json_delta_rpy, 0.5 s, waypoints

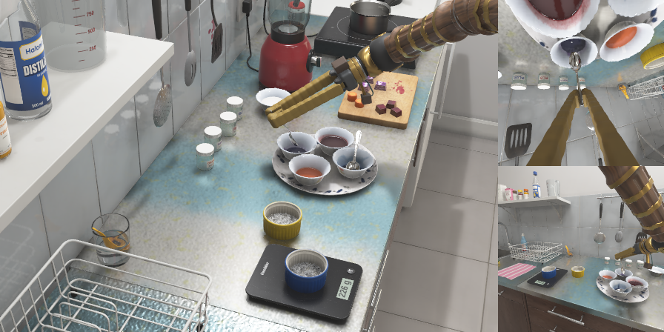R 1020 185 995, 22 84 -49, -97 25 1, 4. Camera -357 951 1951, 73 -37 -58, -44 -90 2

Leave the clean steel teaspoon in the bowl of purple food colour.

{"arm": {"position": {"x": 4.4, "y": 16.3, "z": -38.6}, "rotation": {"roll": -18.4, "pitch": 4.5, "yaw": -0.9}, "grip": 0.00}}
